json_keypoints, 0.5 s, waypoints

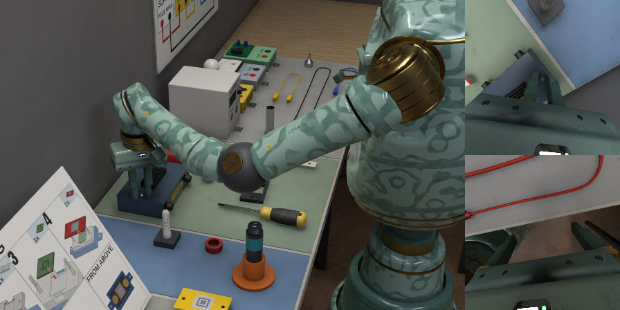R 148 -368 -8, 0 0 -100, 0 -100 0, 110. L 573 166 56, 0 1 -100, 79 61 1, 19. Base. Camera 56 1288 900, 23 -82 -52, -96 -27 1
{"right": {"points": [148.1, -368.0, 111.7, 148.0, -302.9, -8.2, 148.0, -432.9, -8.3]}, "left": {"points": [572.1, 165.5, 176.5, 587.9, 177.8, 56.6, 557.3, 154.4, 56.3]}, "base": [0.0, 0.0, 0.000]}

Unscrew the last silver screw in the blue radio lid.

{"right": {"points": [147.7, -368.0, 112.0, 147.7, -302.9, -8.0, 147.7, -432.9, -8.0]}, "left": {"points": [573.1, 165.0, 176.9, 577.4, 176.3, 57.0, 569.0, 155.4, 56.8]}, "base": [0.3, 0.0, -0.001]}
